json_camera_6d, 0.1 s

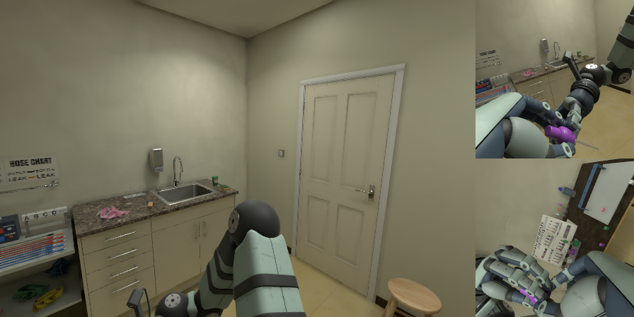R -177 344 235, 17 -15 -98, -69 69 -22, 8, tips 13 24 104, 13 51 106, 5 38 53, -8 36 47. L -178 338 222, 47 66 58, 54 30 -78, 15, tips 12 -24 104, 20 -52 106, 5 -52 105, -8 -34 50. Base. Head -70 10. Camera 890, 0 -98 -18
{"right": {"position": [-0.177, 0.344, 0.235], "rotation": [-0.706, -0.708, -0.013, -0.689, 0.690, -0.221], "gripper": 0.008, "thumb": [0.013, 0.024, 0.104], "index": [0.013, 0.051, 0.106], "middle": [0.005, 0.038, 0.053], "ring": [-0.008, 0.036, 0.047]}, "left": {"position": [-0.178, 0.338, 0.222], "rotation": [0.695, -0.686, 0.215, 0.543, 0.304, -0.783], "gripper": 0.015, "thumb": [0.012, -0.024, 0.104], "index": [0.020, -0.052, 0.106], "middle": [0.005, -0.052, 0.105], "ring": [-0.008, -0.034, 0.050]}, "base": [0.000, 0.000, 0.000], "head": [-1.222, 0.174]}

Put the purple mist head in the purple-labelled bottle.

{"right": {"position": [-0.178, 0.344, 0.235], "rotation": [-0.706, -0.708, -0.012, -0.689, 0.690, -0.221], "gripper": 0.009, "thumb": [0.013, 0.023, 0.104], "index": [0.013, 0.052, 0.106], "middle": [0.005, 0.038, 0.052], "ring": [-0.008, 0.036, 0.046]}, "left": {"position": [-0.178, 0.338, 0.221], "rotation": [0.695, -0.687, 0.215, 0.543, 0.305, -0.783], "gripper": 0.000, "thumb": [0.014, -0.036, 0.101], "index": [0.019, -0.044, 0.103], "middle": [0.004, -0.046, 0.103], "ring": [-0.008, -0.034, 0.050]}, "base": [0.000, 0.000, 0.000], "head": [-1.220, 0.175]}
